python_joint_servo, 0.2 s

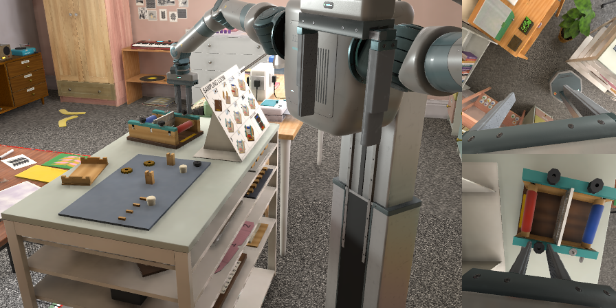R joints 62 102 -117 50 -45 56 -105, 100 -946 106, 0 0 -100, 61 -80 0, 38. L joints 120 75 -81 123 -61 116 -125, 384 418 496, 0 0 -100, 0 -100 0, 128. Torso joints 854. Base. Camera 780 899 698, -41 -83 -38, -89 45 -2
right.servo_j([1.082, 1.781, -2.036, 0.881, -0.783, 0.972, -1.831])
right.gripper.move(0.038)
left.servo_j([2.093, 1.316, -1.422, 2.147, -1.067, 2.019, -2.182])
left.gripper.move(0.128)
torso.move(0.854)
base.move(0.000, 0.000, 0.000)

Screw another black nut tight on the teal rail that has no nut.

right.servo_j([1.043, 1.779, -2.015, 0.883, -0.763, 0.968, -1.653])
right.gripper.move(0.005)
left.servo_j([2.092, 1.317, -1.423, 2.146, -1.068, 2.019, -2.183])
